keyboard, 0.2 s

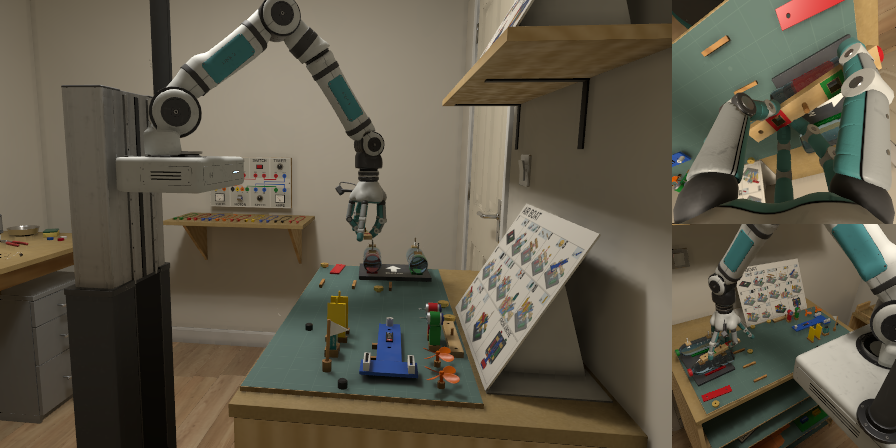R 94 236 1383, 0 100 0, 100 0 4, 20, tips 0 -21 146, 89 -29 145, 10 13 146, -9 13 146, -98 -31 142. Base. Camera 1245, 0 15 99, 100 -1 0

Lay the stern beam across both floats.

> d9 w1 e18 x15 middle -1 0 0
